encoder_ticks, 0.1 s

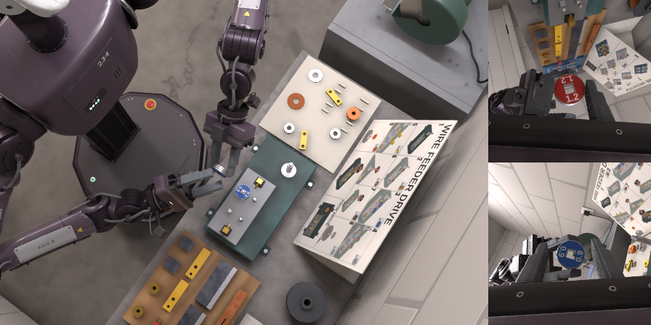R joints 16 61 -62 130 26 7 -67, 442 -24 249, 63 74 23, 38 -4 -92, 54. L joints 95 60 -90 129 -41 3 63, 443 14 250, 28 -73 -63, 92 2 39, 39. Torso joints 724. Base. Camera 633 -167 1401, -13 18 -97, 82 57 0
2233,2739,1346,3531,2342,2129,1285,54,3126,2736,1024,3519,1587,2080,2770,39,724,0,0,2048

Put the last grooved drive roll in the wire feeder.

2251,2709,1321,3525,2343,2111,1264,54,3126,2737,1024,3520,1588,2079,2769,27,725,0,0,2048
